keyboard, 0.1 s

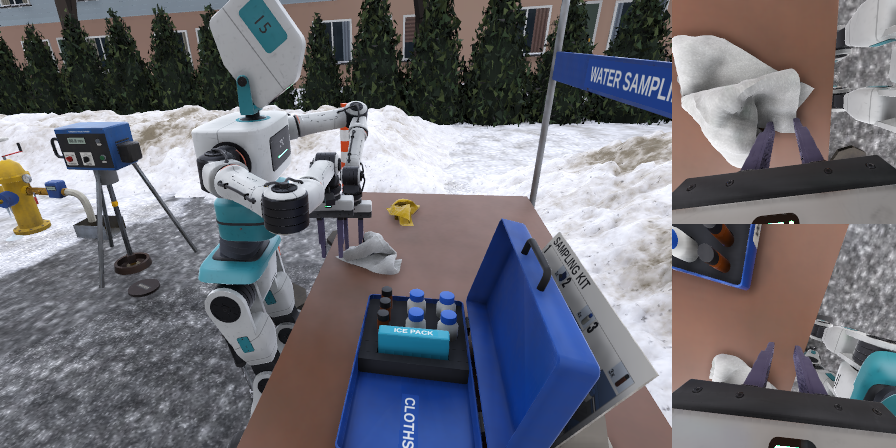R -37 539 987, 0 100 0, -100 0 8, 36. L 31 651 1231, 0 100 -1, -99 0 10, 36. Base. Camera 667, -2 42 91, 100 5 0

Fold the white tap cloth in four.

L> w1
